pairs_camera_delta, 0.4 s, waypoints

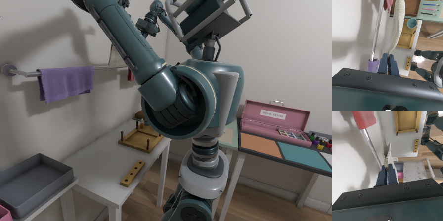R -147 -364 893, -46 88 11, 86 47 -19, 5. L -218 -308 724, -20 67 71, 86 47 -21, 5. Base. Camera 586, 10 -93 -36

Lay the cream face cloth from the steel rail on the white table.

R: position x=-10 y=+128 z=-38 rotation rx=+0.5 ry=-0.6 rz=+1.7 grip=-1 | L: position x=-11 y=+128 z=-38 rotation rx=+0.4 ry=-0.8 rz=+2.1 grip=-1 | base forward=+0 left=+0 turn_left=+0.0
